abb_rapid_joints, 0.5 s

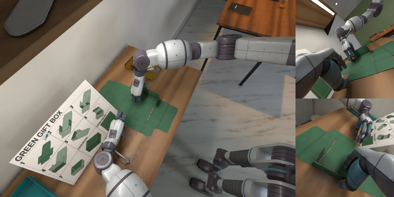R joints 58 30 -59 76 74 -74 -54, 699 -120 23, -1 -23 -97, 4 97 -23, 41, tips 21 19 153, 30 78 151, 6 84 151. L joints 33 28 -29 76 109 -54 -81, 700 93 36, 21 -58 -79, -26 74 -62, 40, tips 21 -29 152, 30 -90 154, 6 -90 155. Torso joints 563. Base. Camera 415 285 830, 26 -43 -87, -89 -46 -3
T_ROB_R: MoveAbsJ [58.4,29.8,-59.2,75.7,74.4,-74.5,-53.6], vmax, fine, tool0;
T_ROB_R: g_MoveTo 41.1;
T_ROB_R: Set_thumb [21.1,19.4,153.4];
T_ROB_R: Set_index [30.2,78.0,151.5];
T_ROB_R: Set_middle [6.1,83.7,151.5];
T_ROB_L: MoveAbsJ [33.2,28.5,-28.6,76.2,108.5,-54.0,-81.4], vmax, fine, tool0;
T_ROB_L: g_MoveTo 40.2;
T_ROB_L: Set_thumb [21.2,-29.4,152.5];
T_ROB_L: Set_index [29.8,-89.8,154.3];
T_ROB_L: Set_middle [6.0,-90.2,154.8];
Set_torso [562.8];
Set_base [0.0,0.0,0.0];

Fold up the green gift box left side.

T_ROB_R: MoveAbsJ [58.5,29.3,-60.0,74.6,73.3,-74.2,-53.9], vmax, fine, tool0;
T_ROB_R: g_MoveTo 46.8;
T_ROB_R: Set_thumb [21.2,23.5,153.3];
T_ROB_R: Set_index [30.2,88.7,154.6];
T_ROB_R: Set_middle [5.3,91.5,154.6];
T_ROB_L: MoveAbsJ [34.0,27.3,-29.5,76.8,107.0,-52.7,-79.8], vmax, fine, tool0;
T_ROB_L: g_MoveTo 49.0;
T_ROB_L: Set_thumb [21.4,-21.0,153.5];
T_ROB_L: Set_index [29.7,-89.9,154.3];
T_ROB_L: Set_middle [6.0,-89.6,154.4];
Set_torso [560.8];
